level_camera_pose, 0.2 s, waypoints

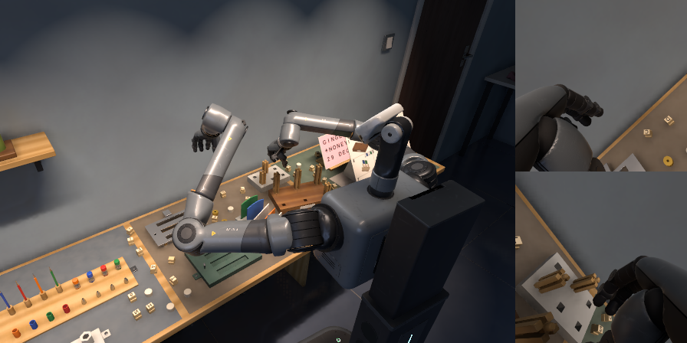R 113 845 1293, 28 94 20, -60 1 80, 42, tips 17 17 123, 26 76 125, 6 76 124, -13 40 67. L -149 678 1071, 0 100 0, 48 0 -88, 96, tips 17 13 122, 29 -106 123, 6 -107 125, -18 -107 121. Base. Camera 1012, 1 57 82, 100 -2 0
R528711573528594520440501580042t500500500i500500500m500500500r500500500 L463670518500600500548500412096t500500500i500500500m500500500r500500500 B500500500

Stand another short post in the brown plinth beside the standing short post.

R517715577527594522437500578042t500499500m500501500
